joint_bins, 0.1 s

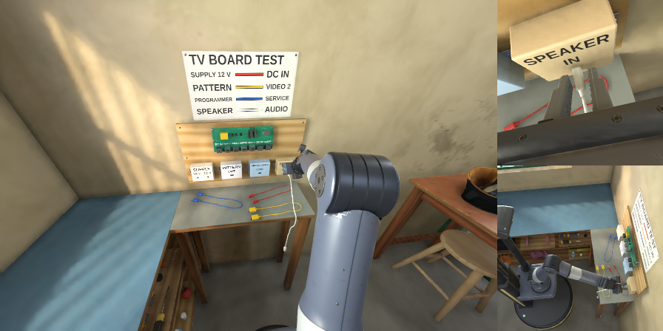R joints 18 31 78 26 29 -36, 668 -148 901, 72 -1 -69, -1 -100 0, 24. Torso joints 311. Base. Head -8 32. Camera 30 141 1358, 84 -12 -53, -14 -99 0

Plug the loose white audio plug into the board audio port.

128 126 129 127 129 129 55 128 128 128 128 128 128
